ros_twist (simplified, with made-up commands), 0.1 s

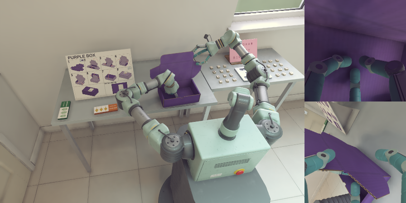R 656 -85 1033, 12 83 -55, 2 -55 -83, 75, tips 0 -46 147, 39 23 147, -39 23 147. L 563 63 821, 33 -32 -89, 62 -64 46, 15, tips 0 16 146, 13 -8 146, -13 -8 146. Base. Camera -358 354 1724, 69 -10 -72, -16 -99 -2

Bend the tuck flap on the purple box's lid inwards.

right_twist: {linear: {x: -0.028, y: 0.001, z: 0.025}, angular: {x: 0.03, y: -1.11, z: 0.00}}
right_gripper: {position: 0.075}
right_thumb: {thumb_x: 0.000, thumb_y: 0.000, thumb_z: 0.000}
right_index: {index_x: 0.000, index_y: 0.000, index_z: 0.000}
right_middle: {middle_x: 0.000, middle_y: 0.000, middle_z: 0.000}
left_twist: {linear: {x: 0.000, y: 0.000, z: 0.000}, angular: {x: 0.00, y: 0.00, z: 0.00}}
left_gripper: {position: 0.030}
left_thumb: {thumb_x: 0.000, thumb_y: 0.000, thumb_z: 0.000}
left_index: {index_x: 0.000, index_y: 0.000, index_z: 0.000}
left_middle: {middle_x: -0.012, middle_y: 0.001, middle_z: -0.001}
cmd_vel: {linear: {x: 0.000, y: 0.000}, angular: {z: 0.00}}
